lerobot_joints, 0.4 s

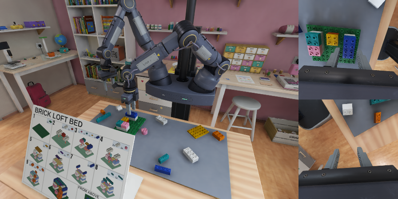R joints 47 9 10 121 -28 40 -83, 289 -419 129, 0 0 -100, 91 -42 0, 45. L joints -41 70 11 73 -29 56 -23, 399 -200 76, 0 0 -100, -100 1 0, 42. Torso joints 541. Base. Camera 994 162 557, -79 -33 -51, -39 92 0
{"right_j1.pos": 47.3, "right_j2.pos": 9.4, "right_j3.pos": 9.7, "right_j4.pos": 121.2, "right_j5.pos": -27.5, "right_j6.pos": 40.3, "right_j7.pos": -83.3, "right_grip.pos": 41, "left_j1.pos": -41.5, "left_j2.pos": 70.2, "left_j3.pos": 11.4, "left_j4.pos": 72.9, "left_j5.pos": -29.5, "left_j6.pos": 56.4, "left_j7.pos": -22.9, "left_grip.pos": 38, "t1.pos": 541.1, "forward.pos": 0.0, "left.pos": 0.0, "turn_left.pos": 0.0}

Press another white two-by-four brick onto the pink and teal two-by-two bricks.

{"right_j1.pos": 35.5, "right_j2.pos": 11.4, "right_j3.pos": 11.6, "right_j4.pos": 129.1, "right_j5.pos": -36.1, "right_j6.pos": 36.4, "right_j7.pos": -60.6, "right_grip.pos": 41, "left_j1.pos": -33.5, "left_j2.pos": 60.7, "left_j3.pos": 7.1, "left_j4.pos": 84.5, "left_j5.pos": -28.4, "left_j6.pos": 51.4, "left_j7.pos": -18.6, "left_grip.pos": 69, "t1.pos": 541.0, "forward.pos": 0.1, "left.pos": 0.0, "turn_left.pos": 0.0}
